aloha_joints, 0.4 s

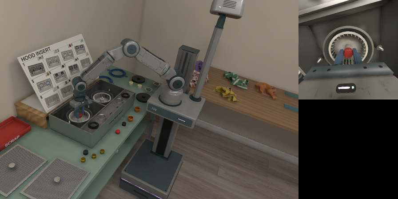R joints 56 54 16 80 -17 49 -118, 481 -438 911, 1 0 -100, 99 -12 0, 28. Torso joints 591. Base. Camera 1362 277 1834, -79 -26 -56, -41 90 16
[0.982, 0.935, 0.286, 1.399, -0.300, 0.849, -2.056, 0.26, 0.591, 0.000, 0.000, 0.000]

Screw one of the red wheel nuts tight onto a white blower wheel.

[0.856, 0.920, 0.080, 1.398, -0.073, 0.829, -1.306, 0.00, 0.590, 0.000, 0.000, 0.000]
